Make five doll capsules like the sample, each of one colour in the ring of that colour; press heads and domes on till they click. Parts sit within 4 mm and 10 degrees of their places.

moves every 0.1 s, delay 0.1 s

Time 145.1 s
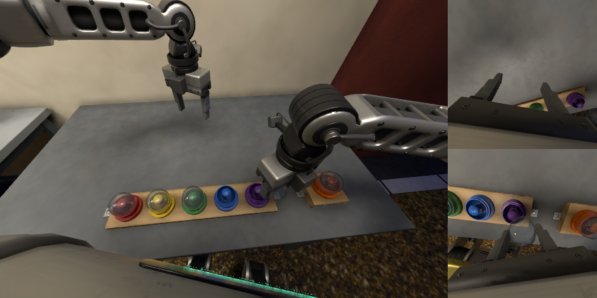C551 R529589289501600500590500545053e600542283 L477574345500600500589500454080e415512309 E510551

hold
R500500500
hold
R500501501
R498504506
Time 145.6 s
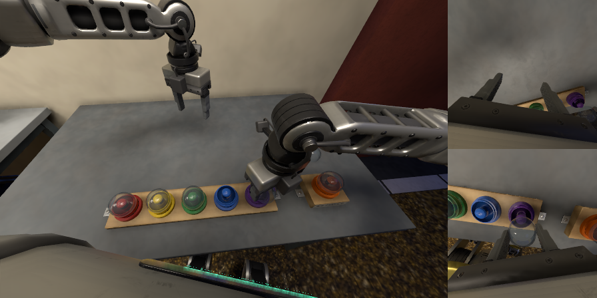C551 R525591289500600500589500546053e597544285 L477574345500600500589499454080e415512309 E510551

R496509510
R496513509
R497515505
R499513502
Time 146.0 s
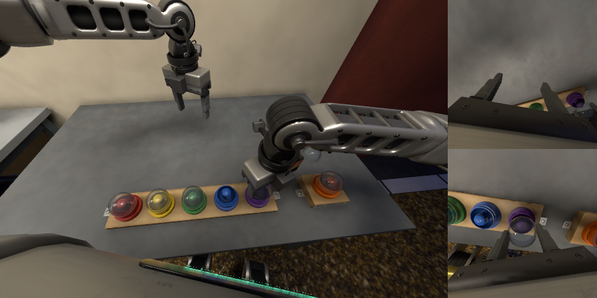C551 R524595292501600499589500546054e595546286 L477574345500600500589499454080e415512309 E510551

R500511501
R500508500
R500505500
R500502500
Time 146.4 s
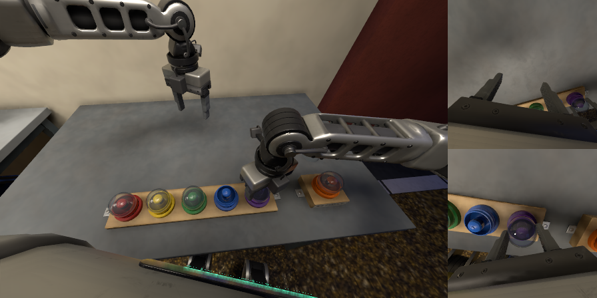C551 R524600292500600500589500546057e595548285 L477574345500600500589499454080e415512309 E510551

hold
hold
R500504500
R500506500
R500508500
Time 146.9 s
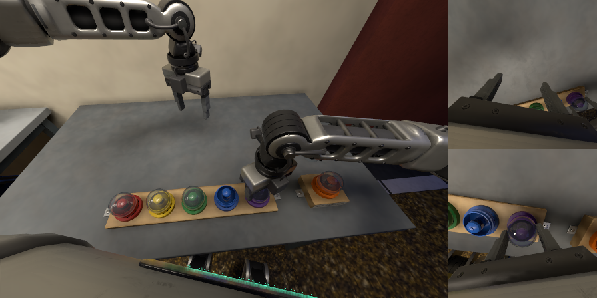C551 R524600293500600500589500546057e595548285 L477574345500600500589499454080e415512309 E510551

R500510500
hold
hold
R500504500
R500501500500500500512
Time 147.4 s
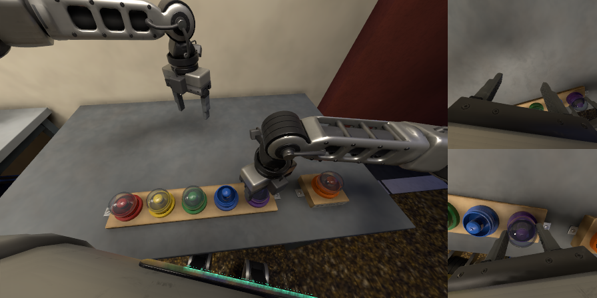C551 R524600293500600500589500546058e595549285 L477574345500600500589500454080e415512309 E510551

R500500500
hold
hold
hold
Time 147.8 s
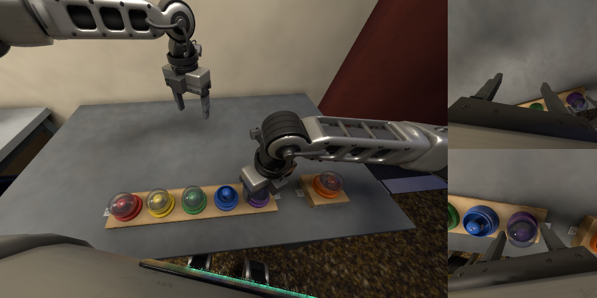C551 R524600292500600500589500546070e595549285 L477574345500600500589499454080e415512309 E510551

hold
R503482502
R508465506
R521465515500498500500
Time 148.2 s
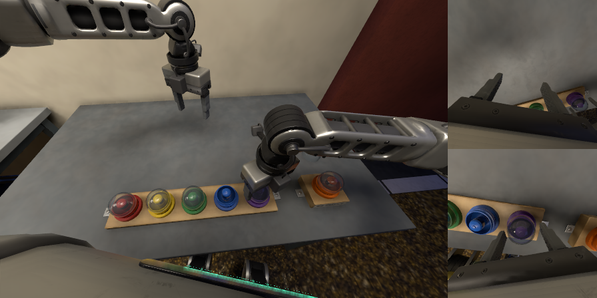C551 R524595293500600500589500546070e595547285 L477574345500600500589499454080e415512309 E510551

R535477525499497500504
R543492531499497500500
R545504533500497500500
R546511533500497500500
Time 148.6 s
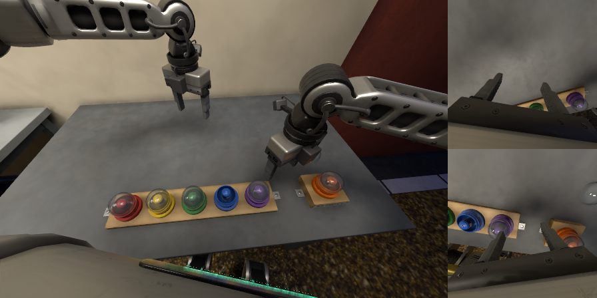C551 R539588304500600499587500549074e605541279 L477574345500600500589499454080e415512309 E510551

R546513533501497500500
R545514533501497500500
R545514533500496499500
R545514533500496499500
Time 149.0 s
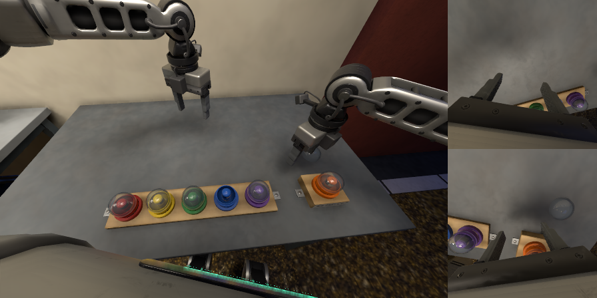C551 R558593318500600500585501553074e612542271 L477574345500600500589499454080e415512309 E510551

R544513532500497500500
R536511526501498500500
R526508519501498500500
R513504510
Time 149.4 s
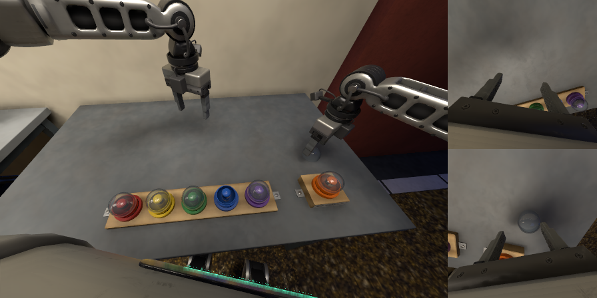C551 R575598330500600500583501556074e614542269 L477574345500600500589499454080e415512309 E510551

hold
hold
hold
R500500500
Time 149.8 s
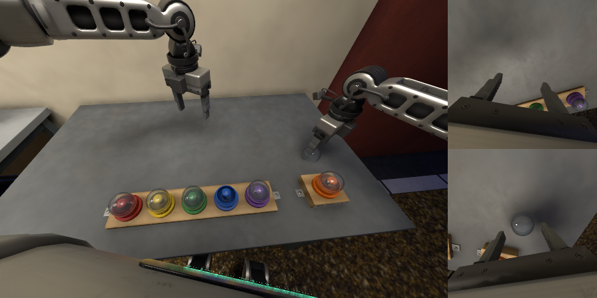C551 R577599331500600500582500557074e614543269 L477574345500600500589499454080e415512309 E510551

hold
R501509500
R501527499
R501532498
R501521499
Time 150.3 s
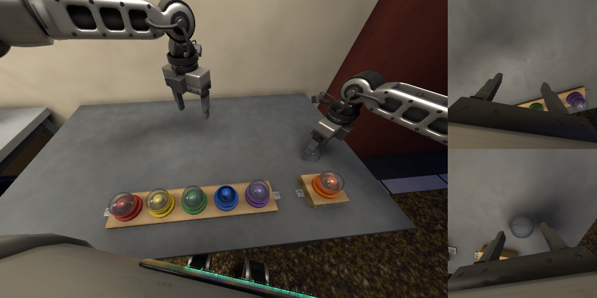C551 R578604331500600500582500557074e614545269 L477574345500600500589499454080e415512309 E510551

R500508500
R500503500
hold
hold
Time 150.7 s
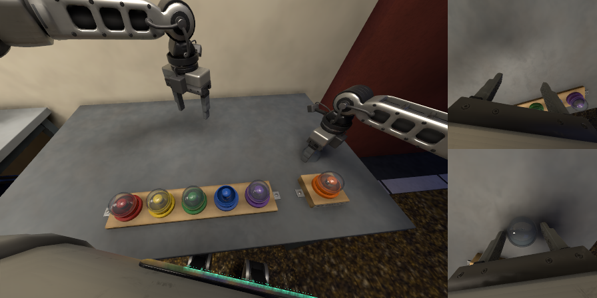C551 R578610331500600500582500557074e613547268 L477574345500600500589499454080e415512309 E510551

R500500500500500500476
hold
hold
hold
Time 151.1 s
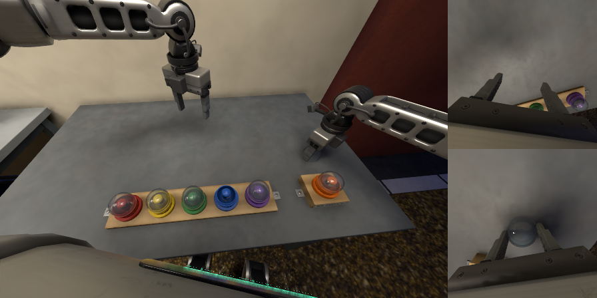C551 R578610331500600500582500557055e613547268 L477574345500600500589499454080e415512309 E510551

hold
hold
R496482498
R490466494
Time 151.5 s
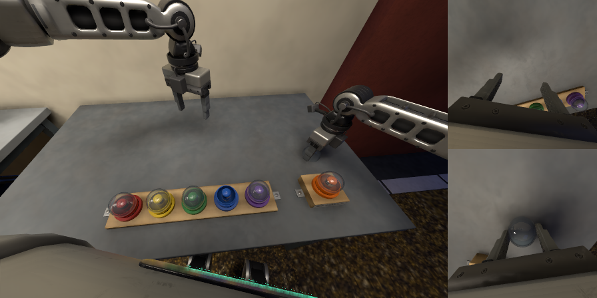C551 R578609331500600500582500557053e613547268 L477574345500600500589499454080e415512309 E510551

R478462487e502483502
R467469480
R458477475
R454483473
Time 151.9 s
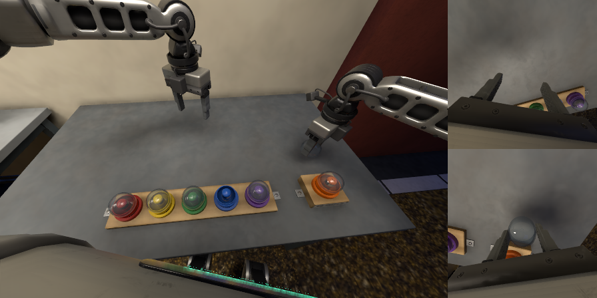C551 R567595325500600500582500557053e614541269 L477574345500600500589499454080e415512309 E510551

R453488472
R453490472
R453491472
R453490471
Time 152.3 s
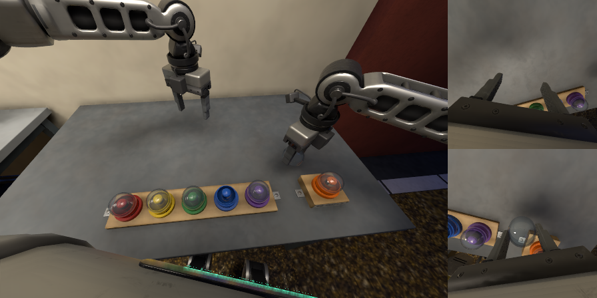C551 R545589311500600500582500557053e608541277 L477574345500600500589499454080e415512309 E510551

R453490471
R453491472
R453493472
R452496472
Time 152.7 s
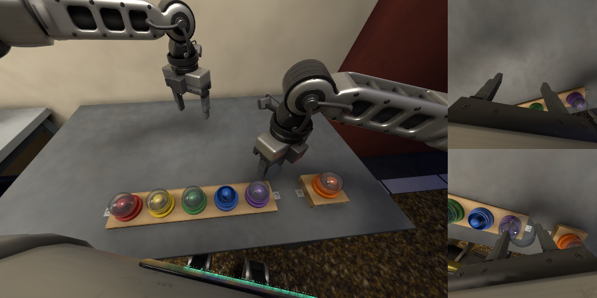C551 R527585301500600500582500557053e599541284 L477574345500600500589500454080e415512309 E510551

R453502472
R456509473
R466515479
R478517487
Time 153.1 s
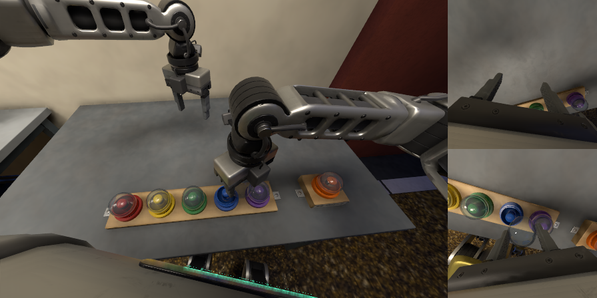C551 R508587289500600500582500557053e581542293 L477574345500600500589500454080e415512309 E510551

R490512494
hold
hold
hold
R496504506
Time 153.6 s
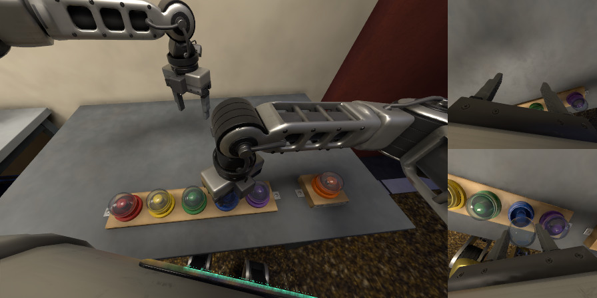C551 R504591287500600500582500557053e576545295 L477574345500600500589499454080e415512309 E510551

R493509512
R494513510
R497515505
R499514502500500500504
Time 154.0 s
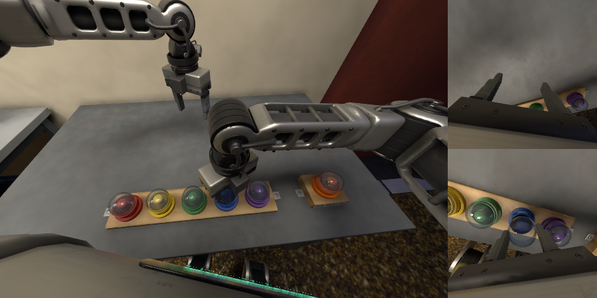C551 R502594290500600500582500557054e574546295 L477574345500600500589499454080e415512309 E510551

R500511500
R500508500
R500505500
hold
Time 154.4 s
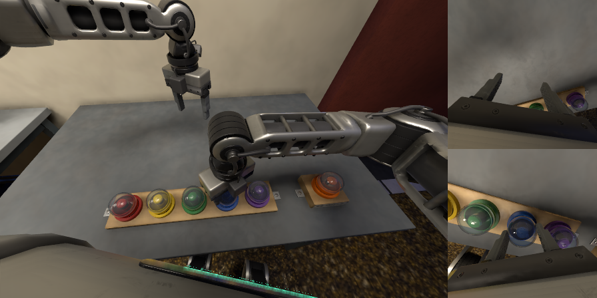C551 R502599290500600500582500557056e574549295 L477574345500600500589499454080e415512309 E510551

hold
R500503500
R500506500
R500508500
R500510500
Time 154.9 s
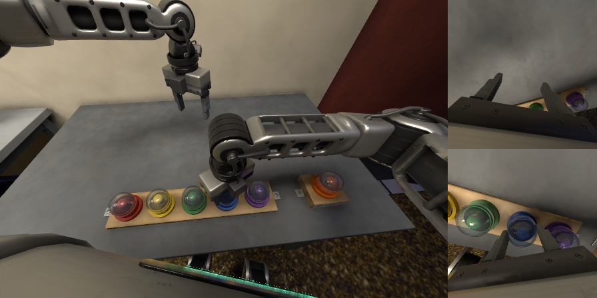C551 R502600291500600500582500557057e574549295 L477574345500600500589500454080e415512309 E510551

hold
hold
R500504500
R500501500500500500513
R500500500
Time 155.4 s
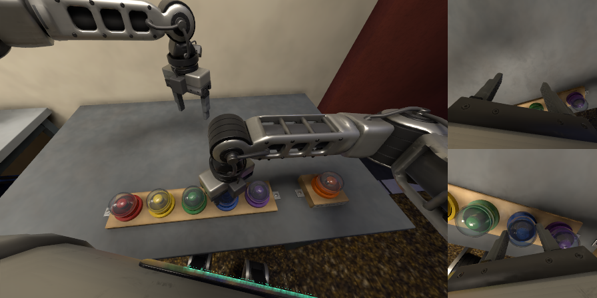C551 R502600290500600500582500557057e574549294 L477574345500600500589499454080e415512309 E510551

hold
hold
hold
hold
R505482499
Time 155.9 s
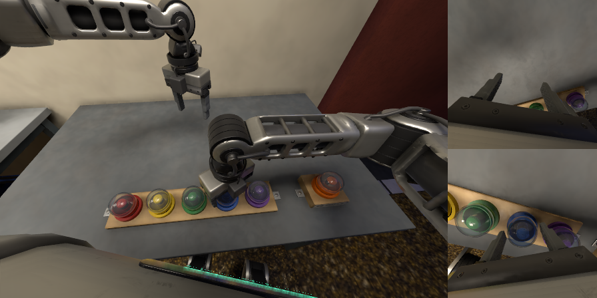C551 R502600290500600500582500557070e574549294 L477574345500600500589499454080e415512309 E510551

R511465498
R524461496 L500500500
R537467494500500500510
R547474492
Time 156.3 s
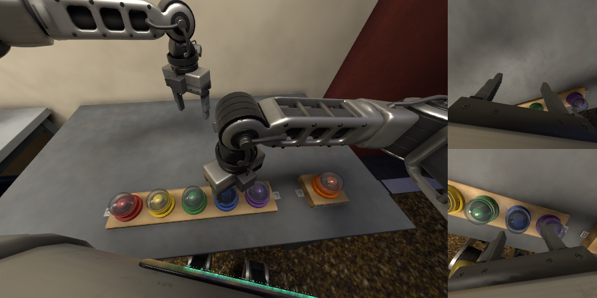C551 R507589289500600500582500557070e579543294 L477574345501600500589499454080e415512309 E510551

R552480491
R553484490
R554486490
R554487490
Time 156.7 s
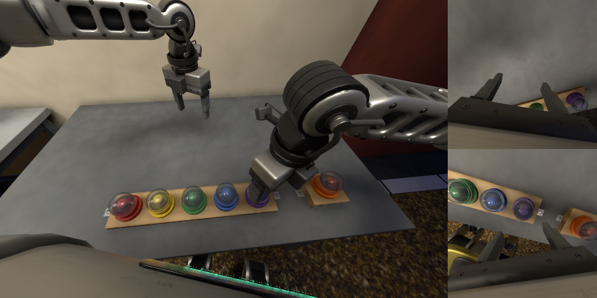C551 R528580286499600501582500557080e599538284 L477574345501600500589499454080e415512309 E510551

R554487490
R553487490e541488444
R552487491
R543489493
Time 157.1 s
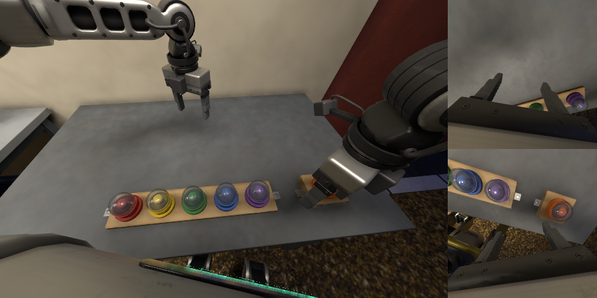C551 R551574282499600500582500557080e619535263 L477574345501600500589499454080e415512309 E510551

R531492495
R516496497
hold
hold
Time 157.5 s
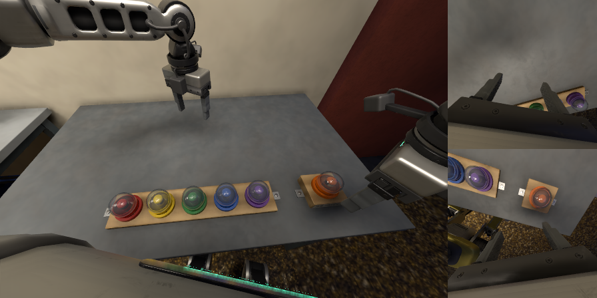C551 R564570279499600500582500557080e626533246 L477575345500600500589499454080e415512309 E510551

hold
hold
hold
hold
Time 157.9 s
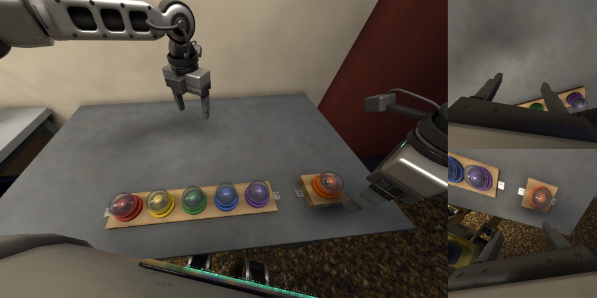C551 R564571279500600500582500557080e626533246 L477575345500600500589499454080e415512309 E510551

hold
hold
hold
hold
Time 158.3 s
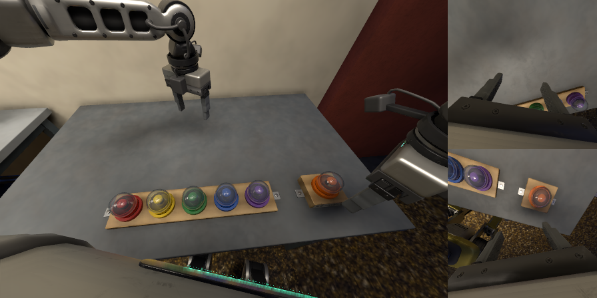C551 R564571279500600500582500557080e626533246 L477574345500600500589499454080e415512309 E510551

hold
hold
hold
hold
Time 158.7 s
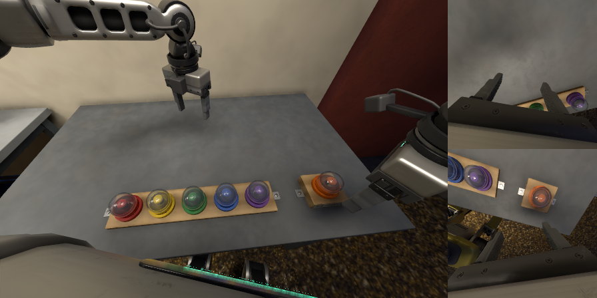C551 R564571279500600500582500557080e626533246 L477574345500600500589499454080e415512309 E510551

done
